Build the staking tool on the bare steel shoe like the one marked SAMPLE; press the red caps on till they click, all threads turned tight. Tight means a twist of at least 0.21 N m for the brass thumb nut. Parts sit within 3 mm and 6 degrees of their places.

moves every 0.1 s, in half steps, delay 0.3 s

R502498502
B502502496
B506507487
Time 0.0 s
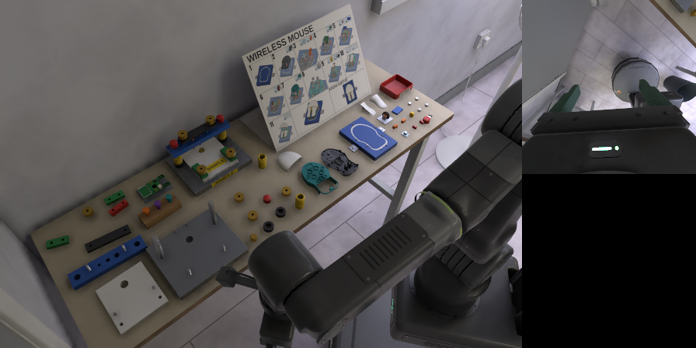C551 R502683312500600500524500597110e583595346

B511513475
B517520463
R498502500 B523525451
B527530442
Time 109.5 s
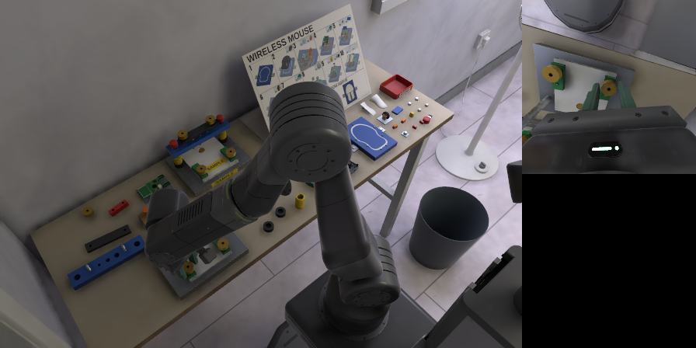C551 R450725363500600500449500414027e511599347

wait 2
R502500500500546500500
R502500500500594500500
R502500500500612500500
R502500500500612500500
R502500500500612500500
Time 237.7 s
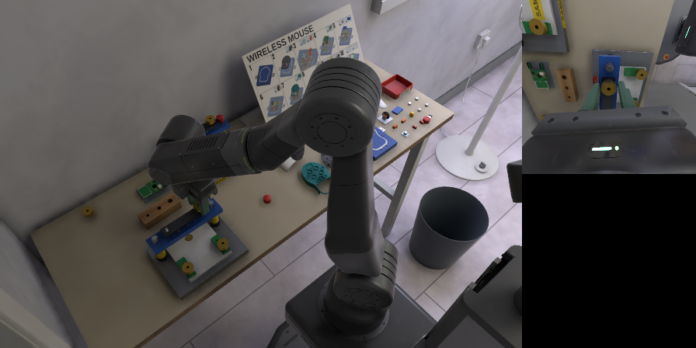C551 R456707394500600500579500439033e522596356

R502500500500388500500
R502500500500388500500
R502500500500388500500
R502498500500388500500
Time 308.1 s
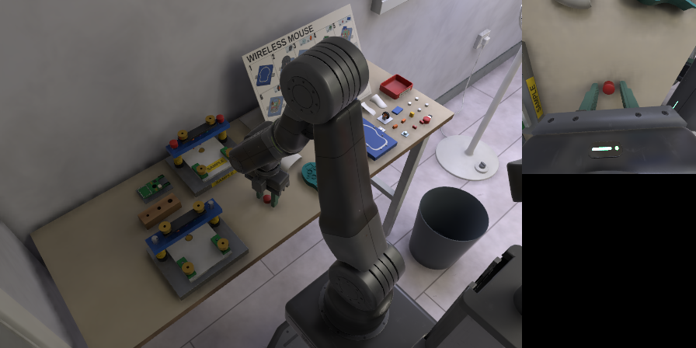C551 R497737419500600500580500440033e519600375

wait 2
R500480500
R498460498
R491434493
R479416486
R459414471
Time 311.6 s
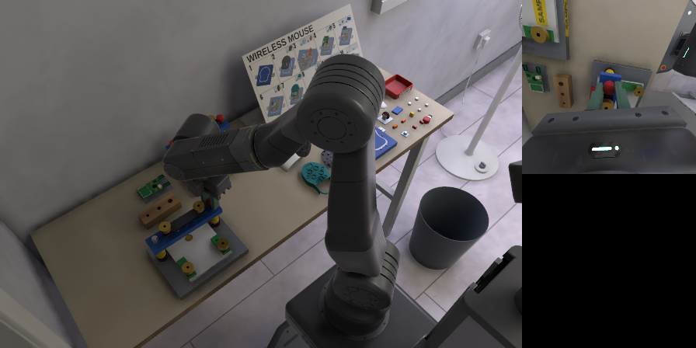C551 R462711399499600500580501440021e523596357

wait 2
R502510500
R502504500
R502498500
R502496500
R502494500
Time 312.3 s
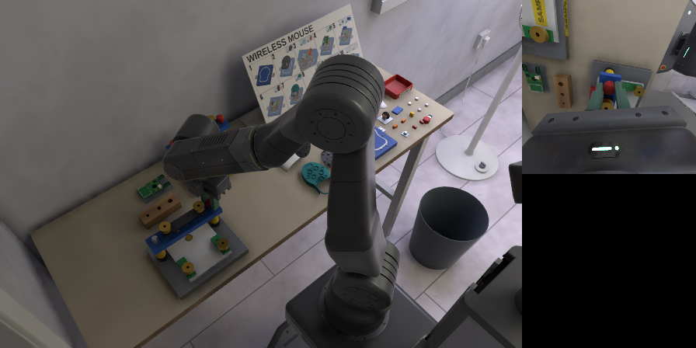C551 R462711399500600500580500440021e522596357

hold
hold
R502498500
hold
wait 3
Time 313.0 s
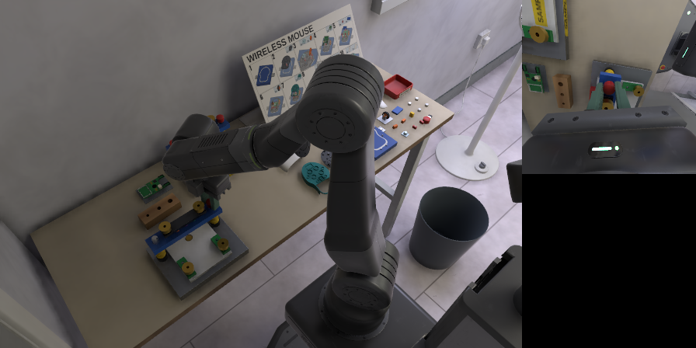C551 R462711399500600500580500440021e523596357

hold
hold
hold
R502500500500500500510
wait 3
R502494500
R502478500
R504464500
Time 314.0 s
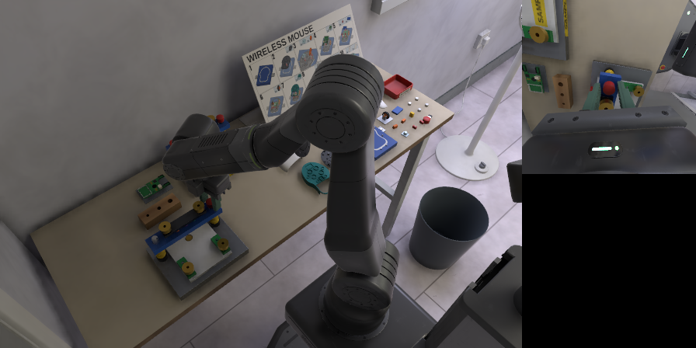C551 R462711399500600500580500440031e523596357

R517462508500502500500
R534468520500504500500
R564482537500506500500
R589494552500508500507
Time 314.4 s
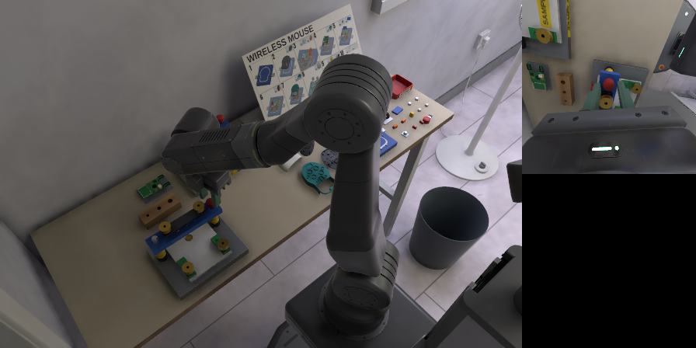C551 R463707399500600500580500440031e525595356

R604502560500508500500
R608508562500510500500
R610510562500510498500
R610510562502510498500
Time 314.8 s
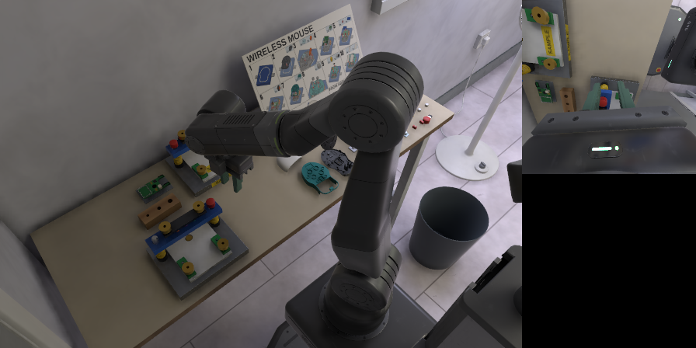C551 R478703408500600500577500436031e534594355

R610508564502510498500
R610508564500510498500
R610510564500510498500
R610510564502510498500
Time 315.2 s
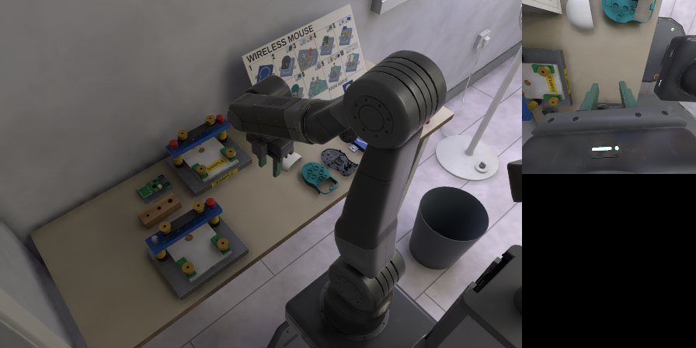C551 R502705422499600500572500430038e539593356

R610510564502510498500
R610510564500510498500
R610510564500510498500
R610510564502510498500
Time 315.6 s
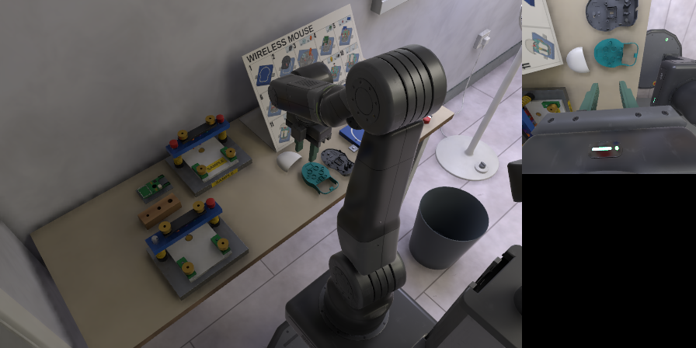C551 R523707434499600500567500426038e541594361

R610510562502510498500
R610510562500510498500
R610510564500510498500
R608510566500510498500
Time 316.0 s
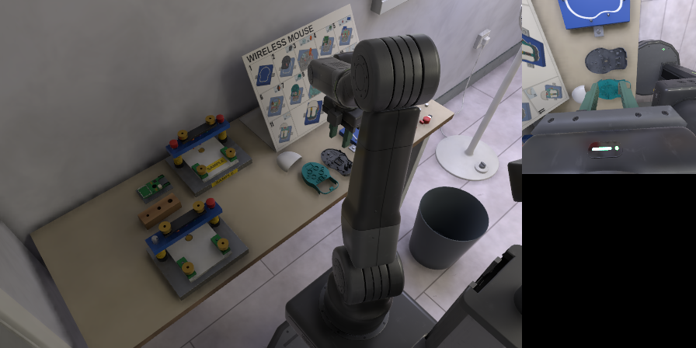C551 R549709449499600500560500420038e543596373

R608508564500510498500
R610508564502510498500
R610510562502510498500
R608510562500510498500
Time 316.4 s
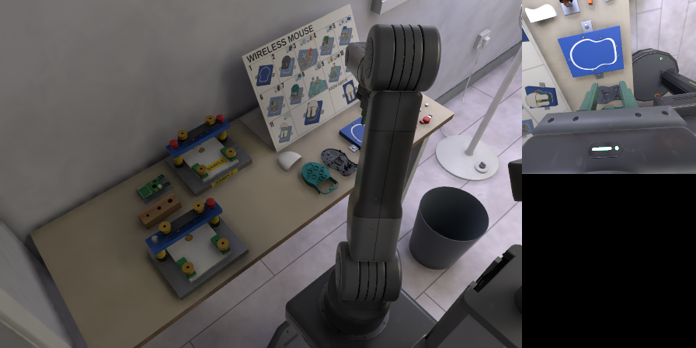C551 R570711461499600499555500416038e550600388

R606508562500510500500
R606508562502510500500
R604510560502510498500
R597514555500508498500
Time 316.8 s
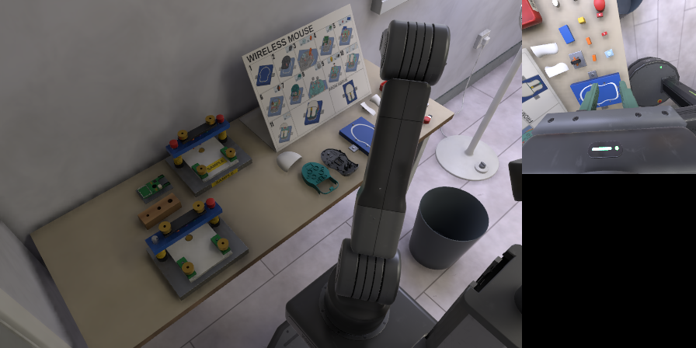C551 R597713477500600499547500412038e560608402

R578522545500506498500
R555528530502506498500
R529528515
R510522505
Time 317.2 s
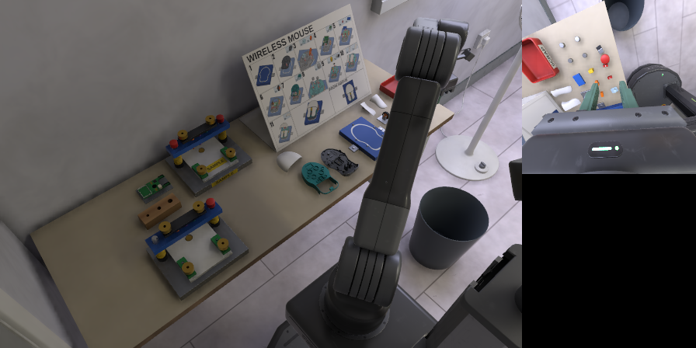C551 R619716490500600499541500409038e572620416

R500512500500500500500
hold
hold
hold
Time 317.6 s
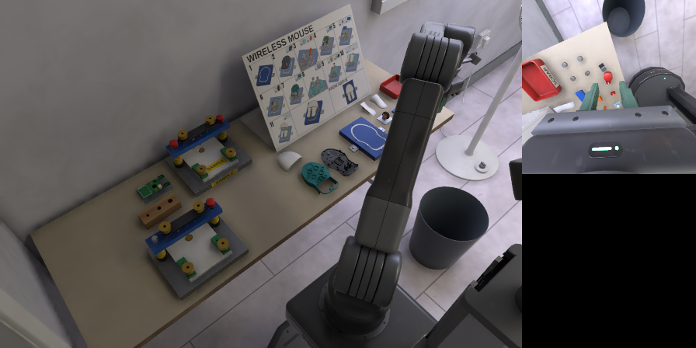C551 R625722493500600500539500408038e577627421

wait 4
R498498496
hold
hold
hold
R500502500500496500500
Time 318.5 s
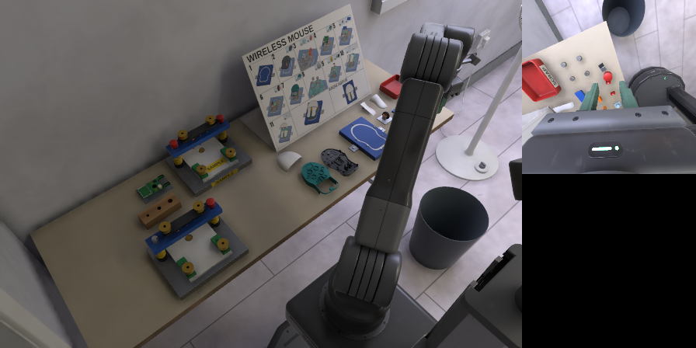C551 R624722493500600500539500408038e577627421

R500508500500490500500
R500514498500486500500
R500520498500484500500
R500528498500486500500
R498536498500492500500
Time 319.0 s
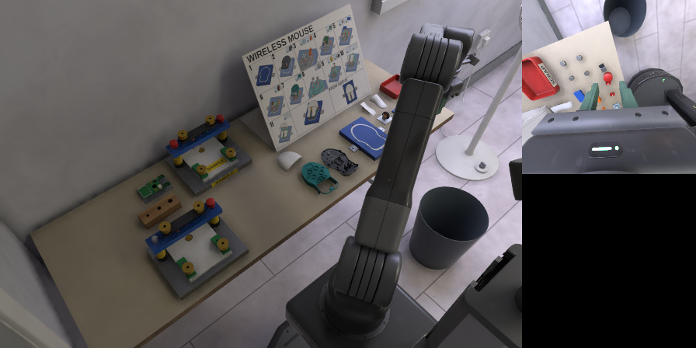C551 R625723493500600500543500410038e578628422

R498540498
R498538500
R500528498
R500518498
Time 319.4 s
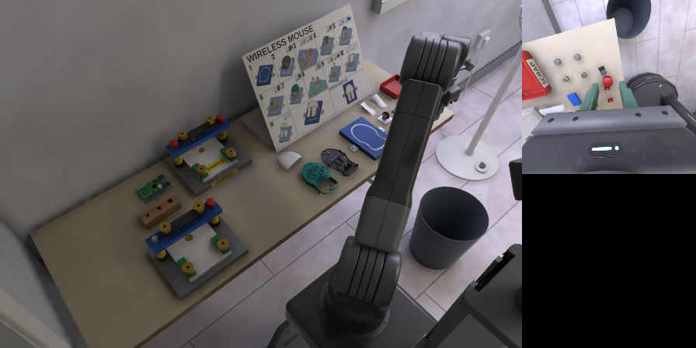C551 R625730493500600500551500414038e578630424

hold
hold
R498498498502500500462
hold
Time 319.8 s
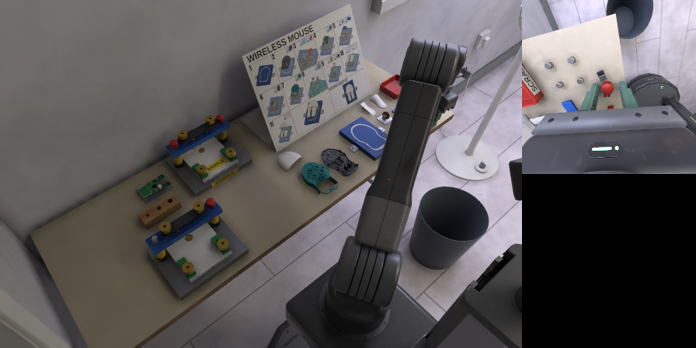C551 R625736493500600500551500414038e579633426

R500498498
hold
hold
hold
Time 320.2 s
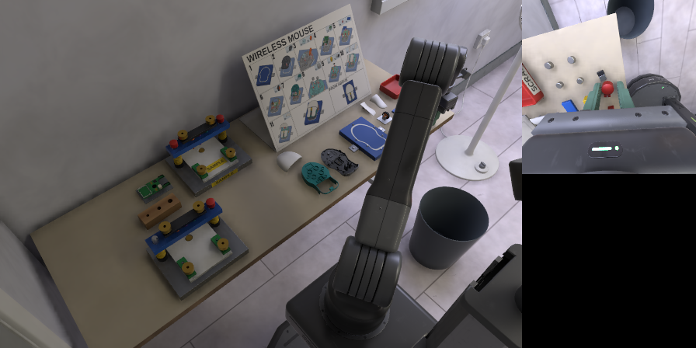C551 R625736493500600500551500414029e579633425

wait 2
R498478498
R496456498
R489430493
R477418485
R459422473500498500500
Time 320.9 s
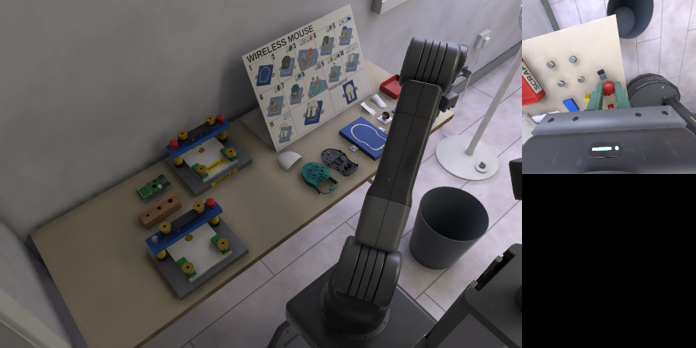C551 R625733493500600500551500414021e579632425

R440440461
R417462447498498500500
R402476437
R395484432500498500500
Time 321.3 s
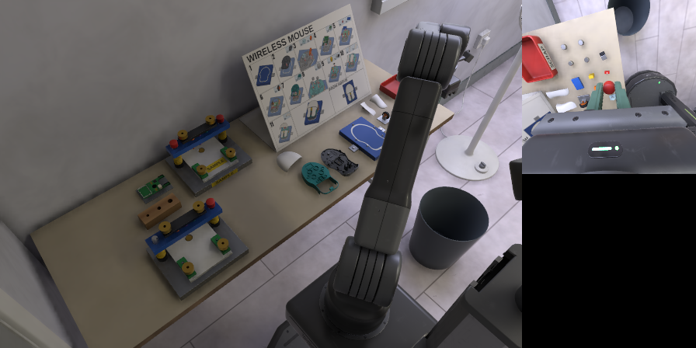C551 R618718489500600501552501414021e574623418

R393486432
R391488432500498500500
R391488432
R393488432500498502500
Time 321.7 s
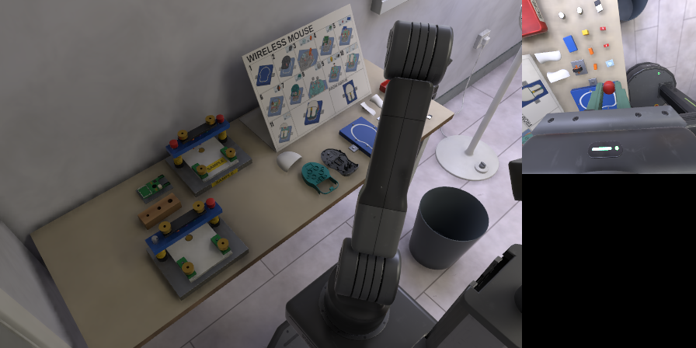C551 R597713476500600501553500415021e563610405

R393486432
R393486432498498502500
R391488432498496502500
R390488434
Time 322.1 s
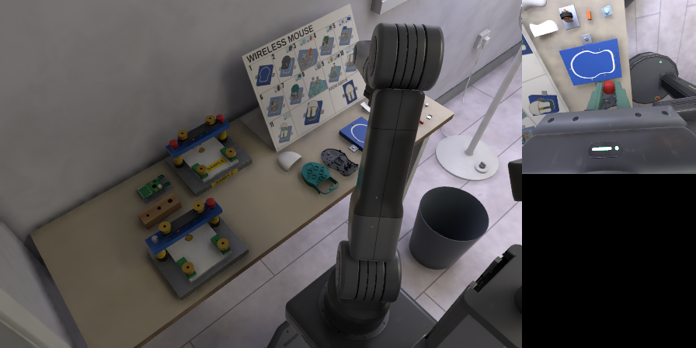C551 R573710461500600501554500416021e551601389

R392486434500498500500
R393486432
R391488432500498502500
R390488434
